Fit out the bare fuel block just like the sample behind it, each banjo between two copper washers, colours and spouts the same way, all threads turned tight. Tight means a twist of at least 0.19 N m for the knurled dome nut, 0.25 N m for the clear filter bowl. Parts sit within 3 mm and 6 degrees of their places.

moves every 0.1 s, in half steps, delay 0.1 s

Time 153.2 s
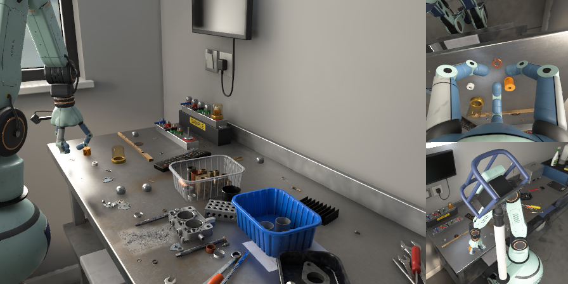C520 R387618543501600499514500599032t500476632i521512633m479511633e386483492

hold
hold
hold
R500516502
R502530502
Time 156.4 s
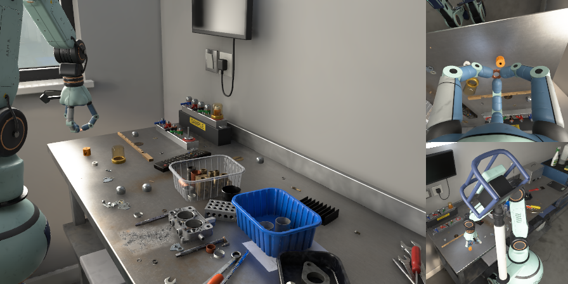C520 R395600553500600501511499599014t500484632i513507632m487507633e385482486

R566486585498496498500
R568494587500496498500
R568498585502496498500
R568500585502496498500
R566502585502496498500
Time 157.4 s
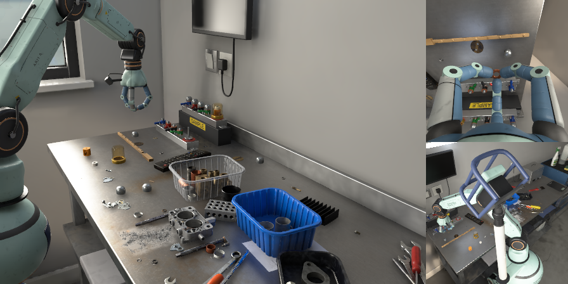C520 R432597600500600499502501600014t500484632i513507632m487507633e401501523

R564512583502496498500
R564524583502496498500
R557538576502496500500
R543554556502496500500
R523558530502496498500
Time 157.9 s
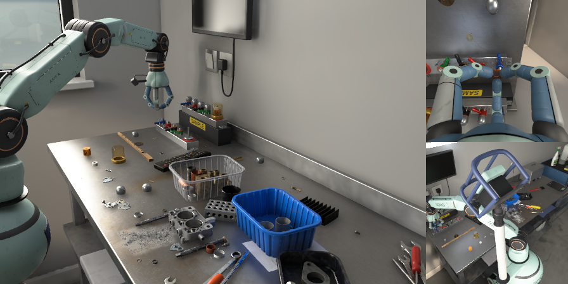C520 R449603622499600499498501600014t500484632i513507632m487507633e410527543

R509536513
hold
hold
R500500500
R500502500
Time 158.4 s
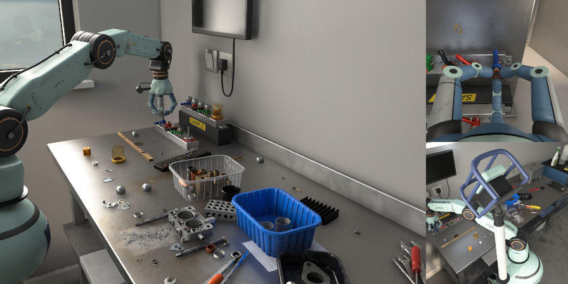C520 R451610624500600500497500600014t500484632i513507632m487507633e412536547

R500504500
R500508502
R500510502
R500510502
R500510500
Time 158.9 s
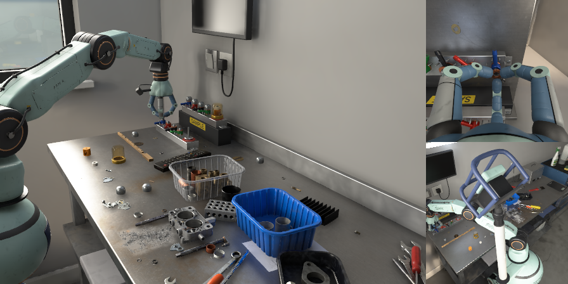C520 R451612625500600500497500600014t500484632i513507632m487507633e412537547

R500510500
R500510500
R500512500
hold
R500498502
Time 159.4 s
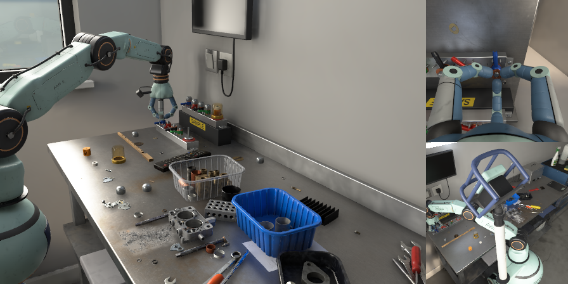C520 R451614624500600500497500600014t500484632i513507632m487507632e413537547

hold
hold
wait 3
Ri496497497m504498498
R500502500
R498504500
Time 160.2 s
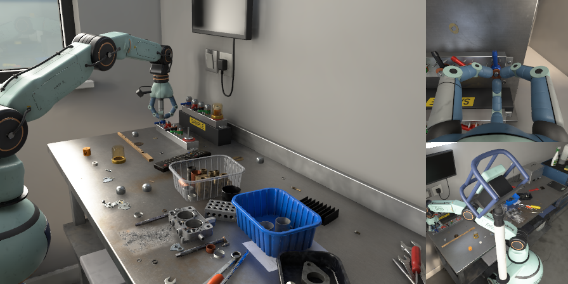C520 R451613625500600500497500600014t500483633i513507632m487507632e413538547

R498506500
hold
hold
Rt500502499i498498498m502499499
Rt500501500i499500500m501500500
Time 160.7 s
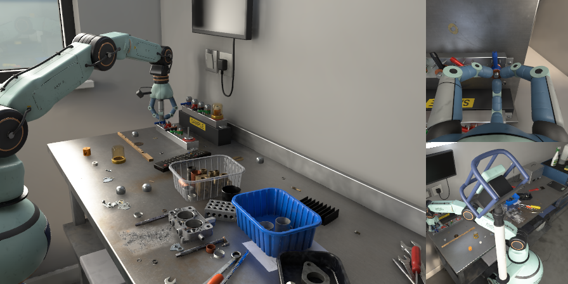C520 R451614625500600500497500600014t500484633i513507632m487507632e413538547

Rt500498500i502501500m498501500
Rt500496500i504502500m497502500
hold
Rt500498500i503502500m497502500
R502500500
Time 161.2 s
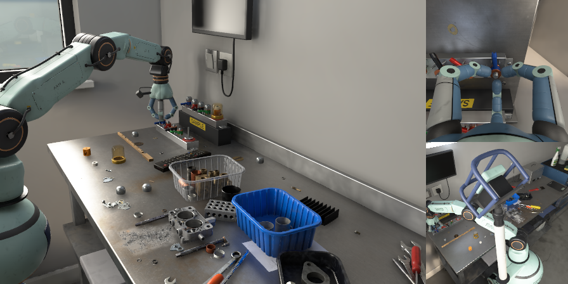C520 R450614625500600500497500600021t500480633i516508632m484509632e412538547

hold
Ri501501500
hold
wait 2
R489470493
R475444484
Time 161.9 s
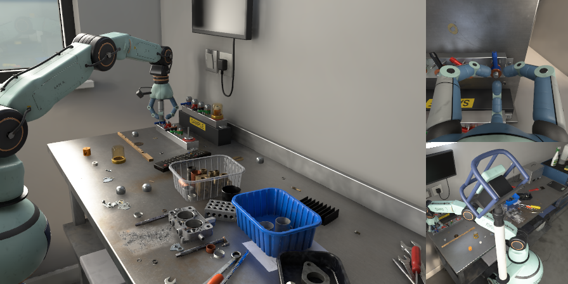C520 R450613624500600500497500600024t500480633i517510632m483510632e413538547

R447454465
R426478451
R424490450
R442498460
R466500477
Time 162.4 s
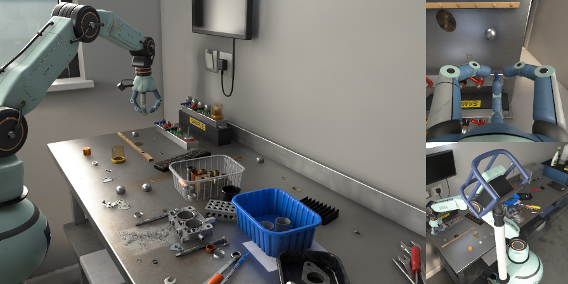C520 R435605614501600501497499600024t500480633i517510632m483510632e405517537

R489500493
hold
hold
hold
Ri500500501m500500501
Rt500493506i506504506m494504506
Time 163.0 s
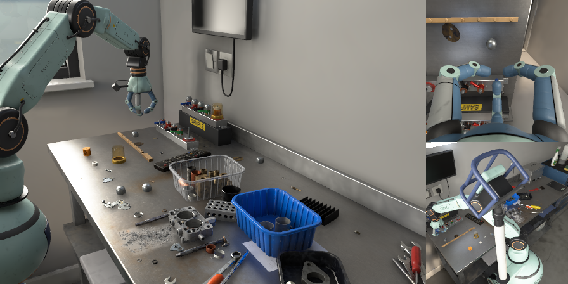C520 R432605612500600500497500600024t500480633i517510632m483510632e403513535

Rt500478514i523513515m477513515
Rt500458515i538522515m461522515
Rt500450508i545526508m454526508
Ri532518501m468519501
Rt500477498i520511497m481511497
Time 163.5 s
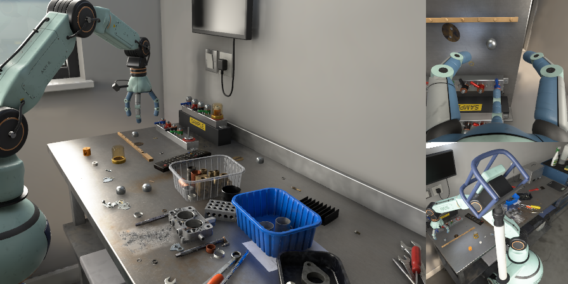C520 R432605612500600500497500600118t500434649i558534649m441533649e403513535

Ri508505498
Rt500495499m496502499
hold
Rt500505500i495497500m505497500
R496500496t500514500i490494500m511494500
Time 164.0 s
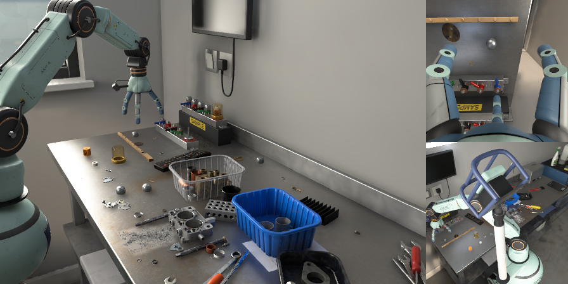C520 R432605612500600500497500600142t500418647i571541647m429541647e403513535

R493500491t500512500i490494500
R491500489t500509499i491495499m509495499
R491500489t500505500i491495500m509495500
R491500487t500505500i490495500m510494500
R491500487t500505500i490494500m510494500
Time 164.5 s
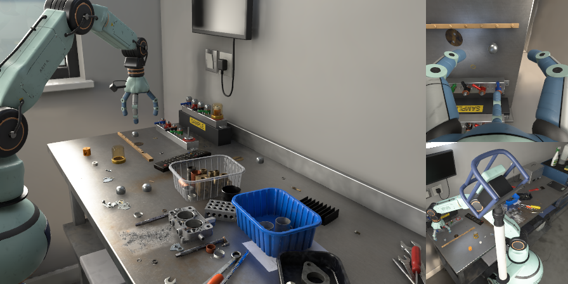C520 R430605610501600500497500600114t500434647i556532647m444532647e402511533

R491502489t500506500i490494500m510494500
R491502491t500507500i490494500m510494500
R491504489t500508500i490494500m510494500
R493506489t500509500i490494500m510494500
R495510491t500509500i490494500m510494500
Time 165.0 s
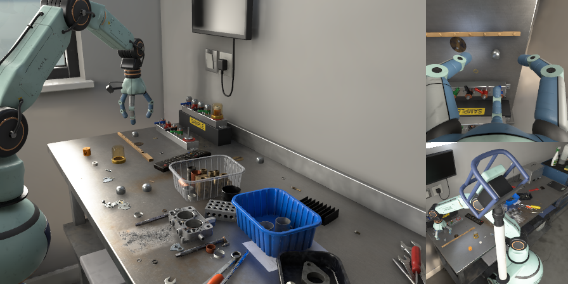C520 R428606607501600500497500600084t500444647i541524647m459523647e401508531

R495512493t500509500i490494500m511494500
R494512495t500510500i489494500m511494500
R496512496t500512500i489494500m511494500
R498514498t500512500i495497500m505497500
R498514498t500512500i495497500m505497500
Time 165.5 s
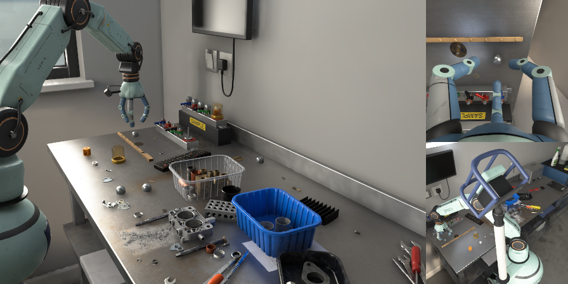C520 R426609605501600500497500600051t500460647i526515647m474515647e401507531

R498514498t500513500
R498514498t500503499i494497498m506497498
R500514500t500504500i498499500m501500500
R500514500t500503499i496498499m504498499
Rt500508498i493496497m506496497
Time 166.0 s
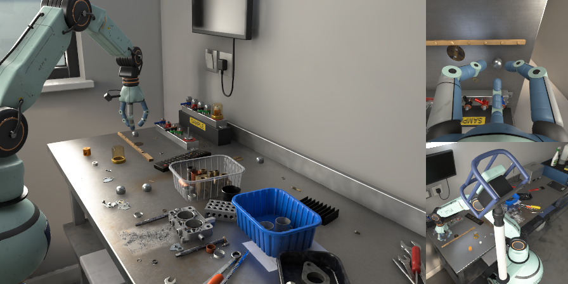C520 R426613605500600500497500600036t500471647i521513646m479512646e401509531

R500502500t500501500i499499500m500499500
Rt500500501i503502501m497502501
Ri505503502
Rt500498500i505503501m496503501
Rt500498500
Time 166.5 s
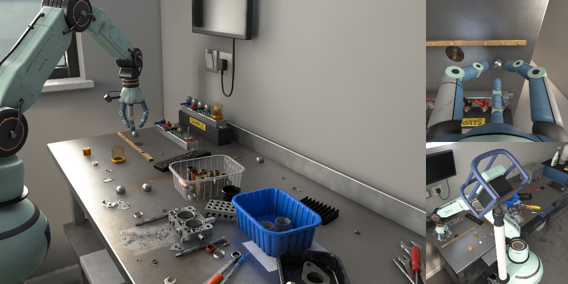C520 R426613605500600500497500600034t500474647i521513646m479513646e401509532

Ri502501500m498501500
hold
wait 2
R502516502t500502499i497498499m503498499
R504532502500498500500t500506498i493496497m507496497
R504534502t500502499i498499499m502499499
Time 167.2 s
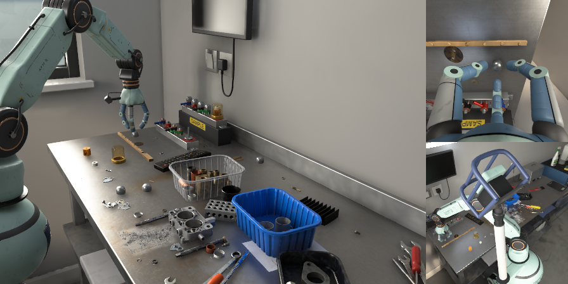C520 R426616605500600500497500600037t500473646i523513646m477513646e402509532

R502526500t500504499i496497499m504497499
R500516500t500498501i503502502m497502502
hold
hold
Rt500503501i497498501m503498501
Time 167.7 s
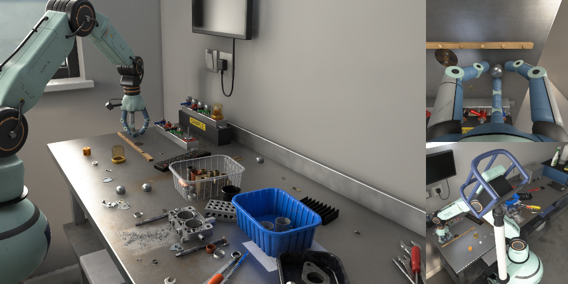C520 R427621605500600500496500600034t500475646i521513646m479513646e403512534

hold
Rt500504500i496497500m504497500
Rt500505500i495497500m505497500
Rt500505500i495497500m505497500
Rt500505500i495497500m505497500
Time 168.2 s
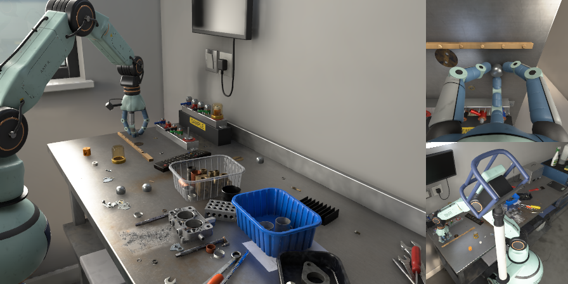C520 R427621605500600500496500600023t500480647i517510647m483510647e403512534

Rt500501499i498499499m502499499
Rt500504498i494497497m505497497
Rt500506497i492495495m508495495
Rm508496496
hold
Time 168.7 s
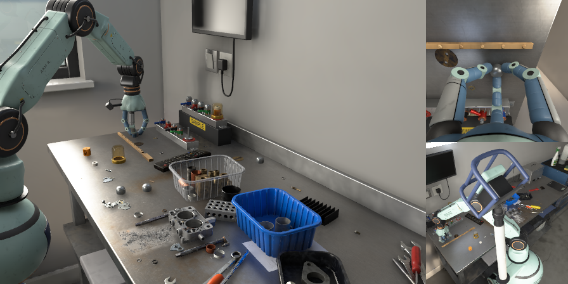C520 R427621605500600500496500600019t500482646i515508647m485508646e403512534

Ri493497497
Rm507496497
R500498500500496500500
R500480500500476500500
R502462500500452500500
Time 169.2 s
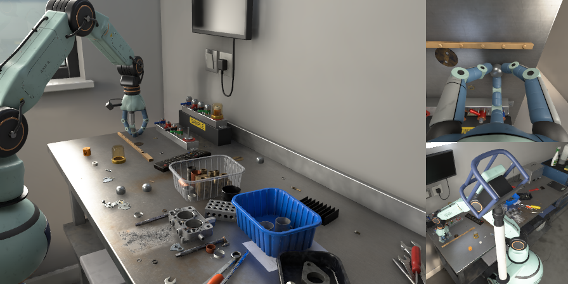C520 R427620605500600500492500600019t500482646i515509646m485508647e403512534

R508454505500432500500
R513456509500422500500
R519462514500420498500
R524468518500418498500
R528476523498416498500
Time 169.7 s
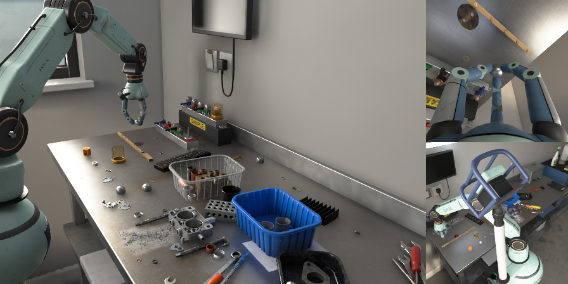C520 R430609607500600501432499573019t500482646i515509646m485508647e402510532

R532484527498418500500
R535490530500418500500
R536494528500420498500
R536498528500416498500i494496497
R535500530500418500500
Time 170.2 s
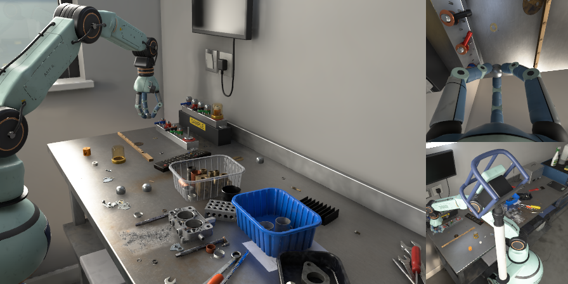C520 R439605615500600500400500503019t500482646i515509646m485508647e406517537

R535500530500420500500
R536502528502416498500
R536502528502420498500
R532502525500426498500
R521504516500452500500
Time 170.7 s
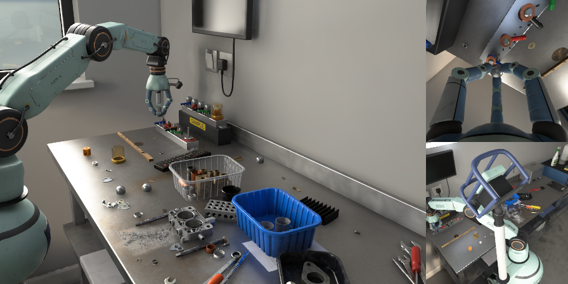C520 R449605623499600500426500433019t500482646i515508646m485508647e411530544

hold
hold
hold
R502504500500500498500
R506508501
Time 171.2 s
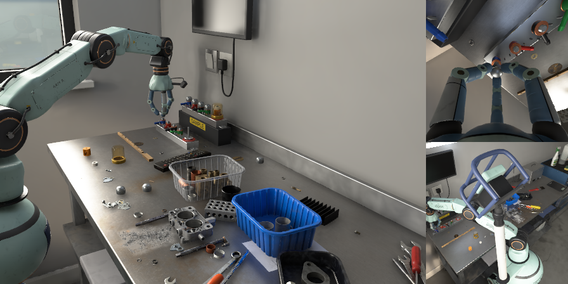C520 R451606624499600500436499423019t500482646i515508646m485508647e412536546

hold
hold
hold
R500502500
R500506500
R500508500
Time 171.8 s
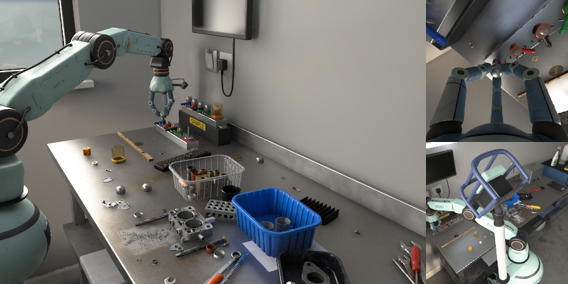C520 R451607624500600500436500423019t500482646i515508646m485508647e413536546

R500508500
R500506500
R500506500
R500506500
hold
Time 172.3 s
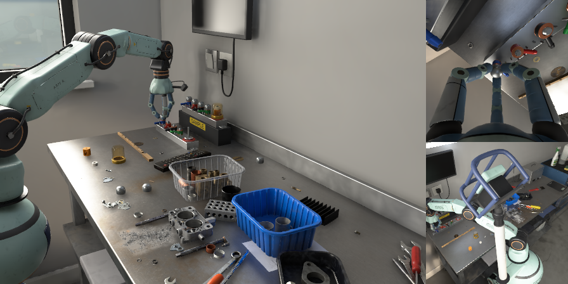C520 R451609624500600500436500423019t500482646i515508646m485508647e413537547

hold
R502502500500550500500t500509496i491494495m511493494
R502502500500600500500t500511495i488492493m514492492
R502502498500616500500m514491492
R502502498500618502500i487492493
R502502498500620502500m513491493
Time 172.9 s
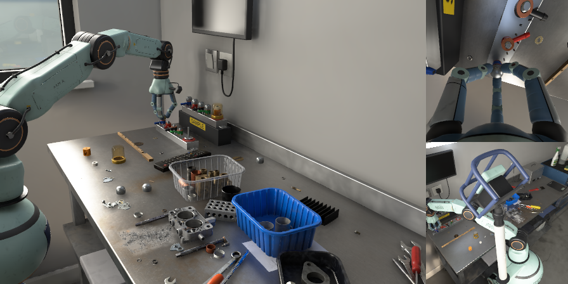C520 R451609624500600500404500471018t500483646i515508646m485509646e412536547

R502502498500616500500
R502502498500618500500
R502502498500618502500
R502502498500620502500
R502502500500620502500
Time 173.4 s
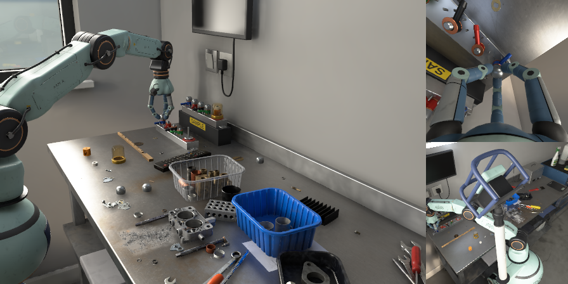C520 R451609624500600500433500574018t500483646i515508646m486509646e413537547

R502502500500618500500
R502502498500618500500
R500502498502618500500i486493494m511489493
R502502500502616502500
R502502500500618502500
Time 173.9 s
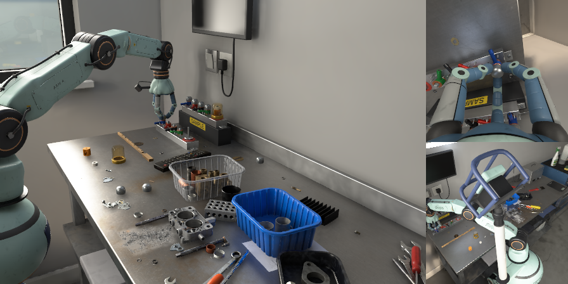C520 R451609624501600500537500593018t500483646i516508646m487509646e412537547

R502502500500620502500i485494493
R500502500500618500500
R500502500500618500500
R502502500502616500500
R502502500502618500500
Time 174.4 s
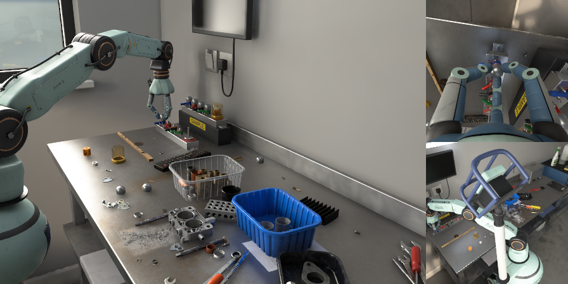C520 R451609624500600500600500506018t500482646i515508647m486508646e413538547

R502502500500620502500
R500502500500618502500
R500502500500616500500
R502502500500616500500
R502502502502618500500i488494493m513492493
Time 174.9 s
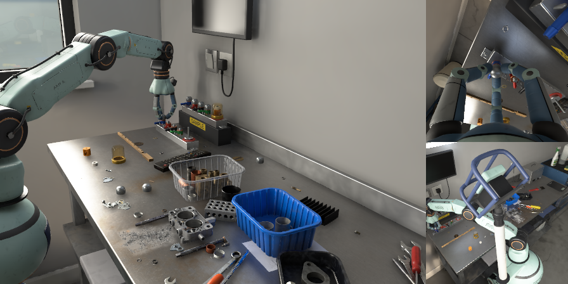C520 R451609624500600500549500413018t500482646i514508646m485507646e413537547

R502502502502608500500
R502502502500568500500
hold
R502502500500504500500i489492494
hold
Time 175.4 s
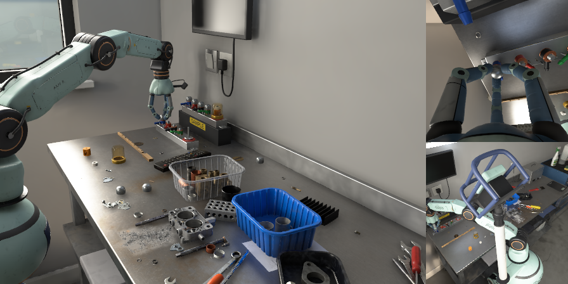C520 R451610624500600500476500403018t500483646i514509646m485508646e413537547

hold
R500500500500500500500
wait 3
R500500500
hold
Ri488493494m514492493
hold
hold
Rt500505498i494497497m506496497
R502502500500496500500t500499500i500500499m499500500
